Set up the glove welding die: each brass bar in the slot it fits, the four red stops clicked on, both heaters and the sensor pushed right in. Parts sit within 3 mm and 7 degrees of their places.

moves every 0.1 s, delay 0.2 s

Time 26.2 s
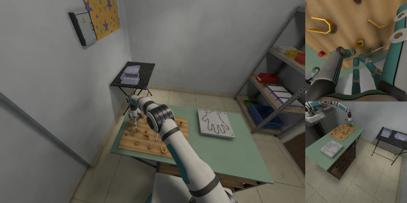C544 R461703403500600500401500513012t500486647i613464629m508511646r492512646l387463629e509594324 E511544

R500519499
R500513499
R501506499t500502500m499499500r501499500
R501502499t500506500m497496500r503496500
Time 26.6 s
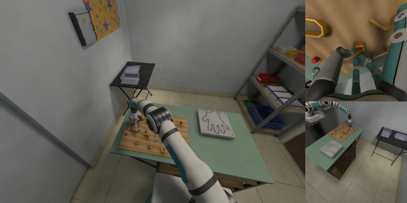C544 R461711403499600500401499513012t500486647i613464629m508511646r492512646l387463629e508599325 E511544

hold
Rt500506500m497496500r503496500
Rt500506499m496495500r504496499
R501499498t500501499m499499499r505494501
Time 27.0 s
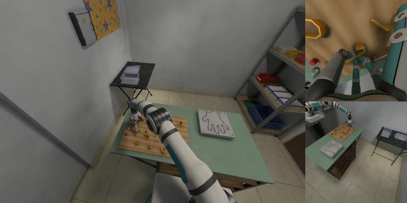C544 R461713403499600500401499513005t500490647i613464629m507509647r493509647l387463629e508601325 E511544

Rt500509494i498500502m495494495r505494495l501501501
Rt500516489i495501504m490488490r509488490l504502503
Rt500523484i494502505m487484486r512484484l506502506
R501497499t500521486i494502505l506502505
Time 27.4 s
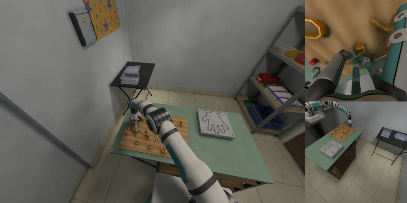C544 R461713403499600500401499513002t500492647i612464630m507508647r494507649l388463630e508601325 E511544

R501494499i494502505m488484487l506502505
R501489499i494502505l506502505
R501479499500501500500i494502504l506502504
R504470498500502500500i494502504l506502504
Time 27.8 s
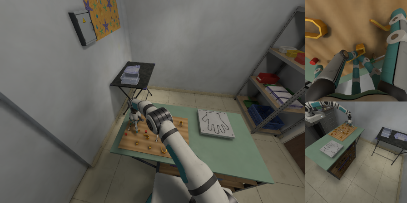C544 R461712403499600500401499513001t500493646i605466636m506507647r494507647l395466636e508600325 E511544

R512468499500506500500i494502504r512484487l506502504
R522472499500512500500i493502504m488483487l507502504
R537483498500521500500i493502504r512485487
R551492498500530500500i494502503
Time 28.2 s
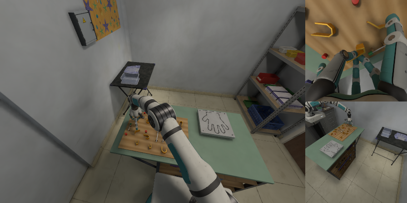C544 R465700403499600500402499520001t500493646i598468640m506507647r494507647l402468641e510592324 E511544

R560497498499535500500i495502503m488483486l503501502
R563498498499537500500l503501502
R564498498500537499500
R564498498500537499500r511485488l501500500
